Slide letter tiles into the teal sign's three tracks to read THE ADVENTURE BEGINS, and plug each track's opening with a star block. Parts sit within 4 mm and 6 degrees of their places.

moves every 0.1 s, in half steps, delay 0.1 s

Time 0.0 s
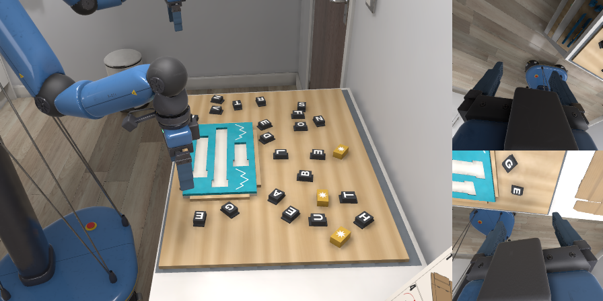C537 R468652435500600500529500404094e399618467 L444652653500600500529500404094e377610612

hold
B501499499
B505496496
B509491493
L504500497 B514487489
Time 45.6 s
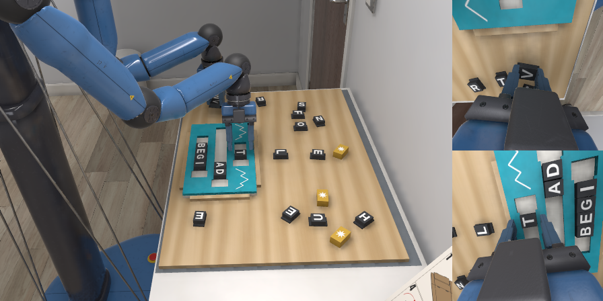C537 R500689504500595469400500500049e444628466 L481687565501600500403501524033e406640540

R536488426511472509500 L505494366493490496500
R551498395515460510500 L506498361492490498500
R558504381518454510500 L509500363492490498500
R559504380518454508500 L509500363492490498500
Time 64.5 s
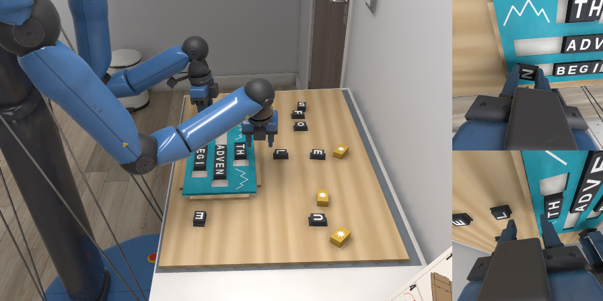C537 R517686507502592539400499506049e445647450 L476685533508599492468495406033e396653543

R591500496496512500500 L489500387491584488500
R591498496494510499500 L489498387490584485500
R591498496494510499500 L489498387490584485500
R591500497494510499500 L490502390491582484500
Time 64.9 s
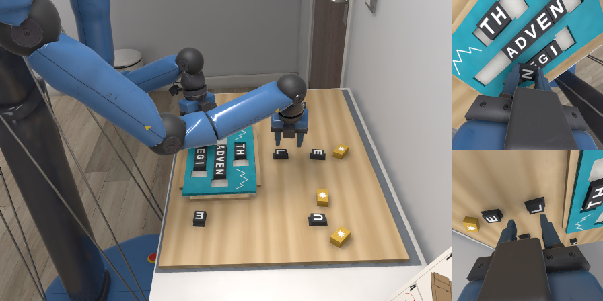C537 R537687506504594534401499515049e461637455 L473685509508598482418496444033e398654547

R584500496494510499500 L491508397492574482500
R561504497496508498500 L492516423493554484500
R536508497 L494518453494534490500
R516508500 L496512477496518495500
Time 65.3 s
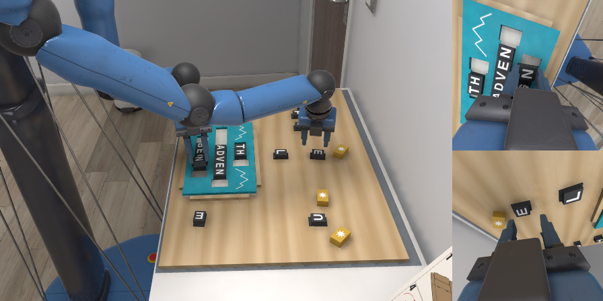C537 R554687505506595530402499521049e476623459 L472687488508596473400506493033e404654547

hold
hold
hold
R498512499500496500500 L503512499
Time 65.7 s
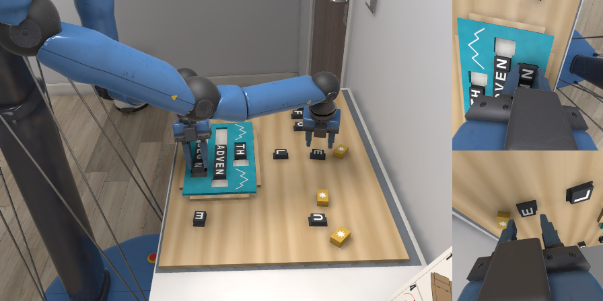C537 R556688505507595530402500522049e479620459 L471688485507595471400508501033e404654547

R496524500500494500500 L501522498500498500500
R496530500500496500500 L495516502
R498530499 L489506503
R500518500 L493502508500500509500
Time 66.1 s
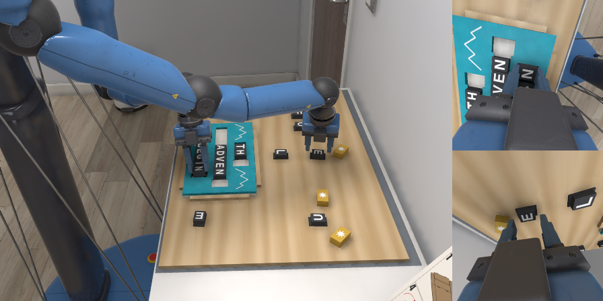C537 R556693505506595530402500519049e479619460 L471691485508595471400508500033e403654548

R500506500500500500477 L499502511502500517500
R500502500 L502504508511500513500
L503506504519500503500
L502512501518500501500
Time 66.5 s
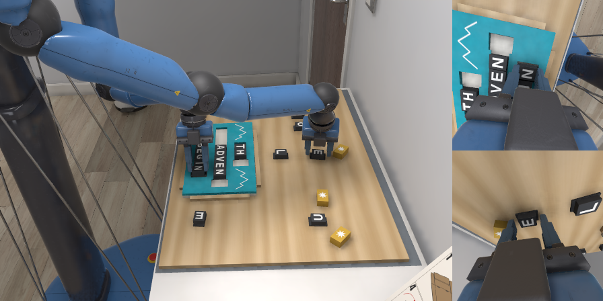C537 R556695505506595530402500519049e481617460 L471692486500596473400500500033e406655545

L500512500511500501500
L501506514
L501502530502500501500
R497502501500500500491 L500500541503500499500
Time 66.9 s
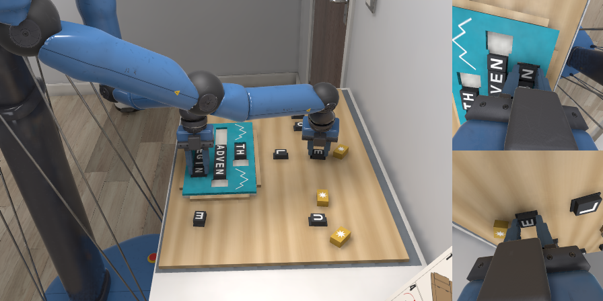C537 R556695505506595530402500519033e481617460 L471694487500598481400500500033e408655544

L498500540503500499516
L500500525
L501500510
R500502500
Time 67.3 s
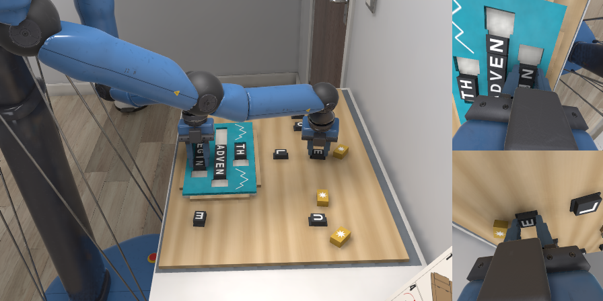C537 R556695505506595530402500519033e481617460 L471694494500598482400500500033e405654546

hold
hold
hold
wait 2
R500496500 L500494500
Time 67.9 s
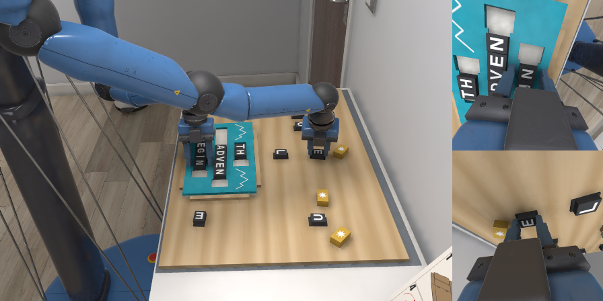C537 R556695505506595530402500519033e481617460 L471694495500598482400500500049e405654546

R500484500e500484500 L500482500e499484502
R500468500e502464501 L500468500e499466502
R500460500e502458501 L500464500e499460502
R498472499e500470500 L497474501e499470502
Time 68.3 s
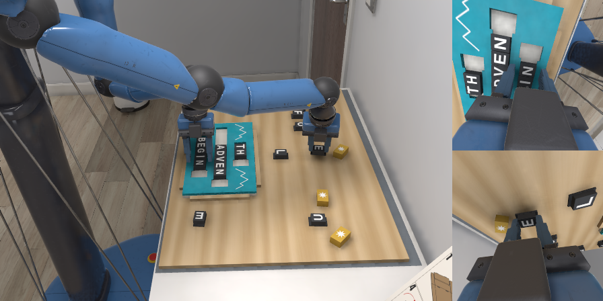C537 R556691505506595530402500519033e481613460 L471689495500598482400500500049e405651546

R498488499e500486500 L497488501e499486502
L500496500
hold
R502498501
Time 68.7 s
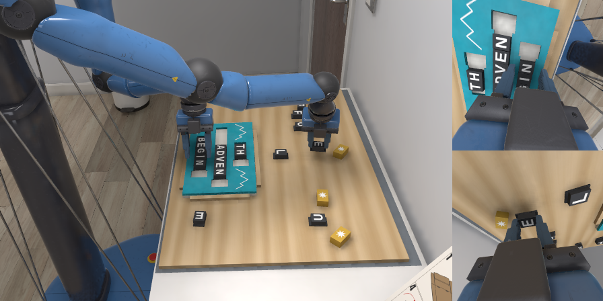C537 R556688505506595530402500519033e481609460 L471686495500598482400500500049e405647546

hold
R497496501 L501500503500498500500
R488486498498498499500 L505500516502490501500
R475476495 L512500536503478504500
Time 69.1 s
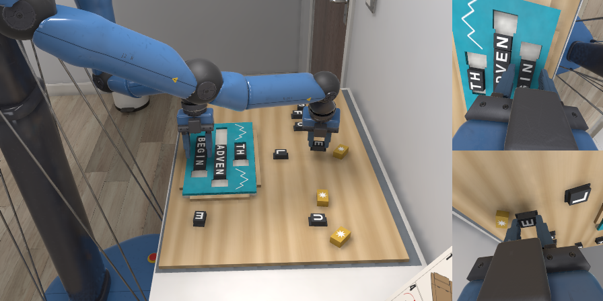C537 R555688505506595530402500518033e481610460 L471686495500598483400500499049e405647546

R454482493496496498500 L522502572503458506500
R432494490495494497500 L533502602507440508500
R422500489495492497500 L537502616509432509500
R422500489496492498500 L538502617509432509500
